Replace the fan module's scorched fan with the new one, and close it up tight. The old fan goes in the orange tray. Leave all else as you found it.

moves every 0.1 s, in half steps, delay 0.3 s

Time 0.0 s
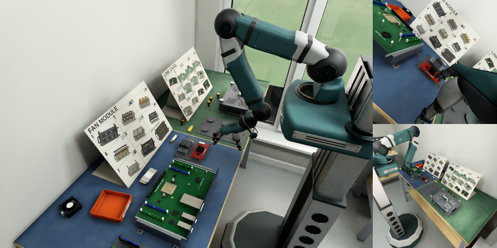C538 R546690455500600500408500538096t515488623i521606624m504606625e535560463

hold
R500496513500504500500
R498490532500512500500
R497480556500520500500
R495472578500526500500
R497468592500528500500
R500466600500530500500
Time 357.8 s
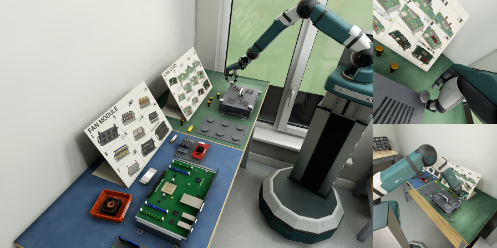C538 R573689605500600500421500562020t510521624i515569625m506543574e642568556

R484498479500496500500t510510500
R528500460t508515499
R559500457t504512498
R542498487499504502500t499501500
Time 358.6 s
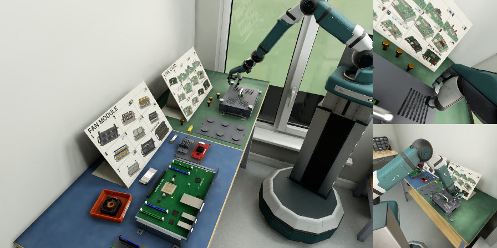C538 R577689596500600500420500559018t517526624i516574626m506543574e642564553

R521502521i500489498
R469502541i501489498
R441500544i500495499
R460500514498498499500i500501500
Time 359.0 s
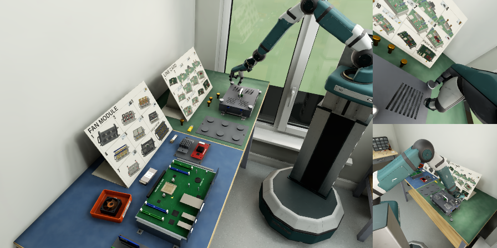C538 R581689602500600500422500563019t516523624i515571625m506543574e644563555

R486498482500496500500i500503501
R492498471502496501500t503503500i500503501
R483498476502496501500t507504500
R469498485500496500500
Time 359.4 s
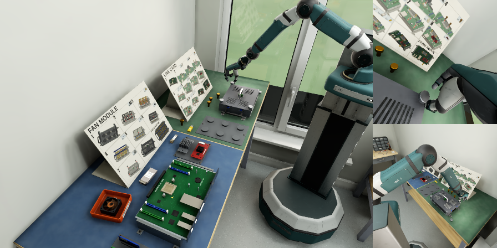C538 R573689605501600500421501561020t510521624i515568625m506543574e642568556

R483500481500496500500t510510500
R530500461t508514499
R559500457t504511499
R540496486500502500500t498501500
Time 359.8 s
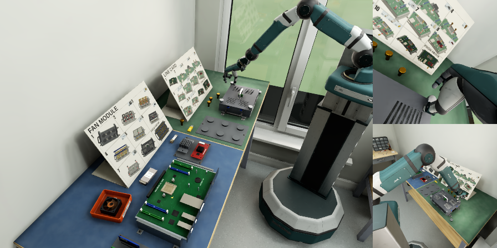C538 R570689600501600500419501558024t516518625i515570625m506543574e640568554

R514500518500504500500t496497500
R512502530498506499500i499495499
R524500527498508499500i498495499
R536500518i498492499
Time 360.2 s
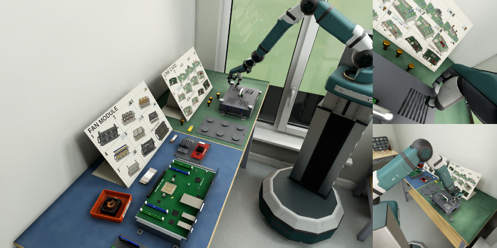C538 R577689596500600501419500559018t517526624i516574626m506543574e642564553

R519502520500504500500i500489498
R469502541i501489498
R441500544i501497499
R462500515500498500500i500502501
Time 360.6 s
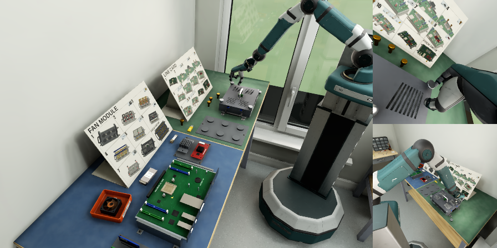C538 R581689602500600500422500562018t515524624i514571625m506543574e644563555

R488498483500496500500i500503501
R492498471502496501500
R483498476502496501500t506503500
R469498485500496500500t509505500
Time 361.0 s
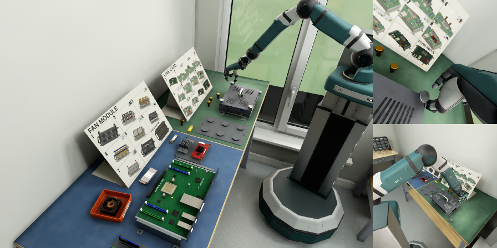C538 R573689605501600500421501561020t510521624i515570625m506543574e642568556

R481500480500496500500t510509500
R528500460t509514499
R559500457t503510499
R542496487500502500500t498501500
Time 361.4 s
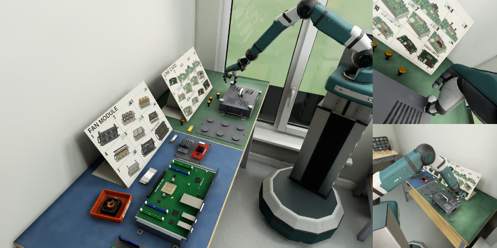C538 R570689600500600500419500559024t516518625i515570625m506543574e640568554

R514500518500504500500t496497500
R510502529498506499500
R524500527498508499500t498498500i498495499
R538500518i498493499
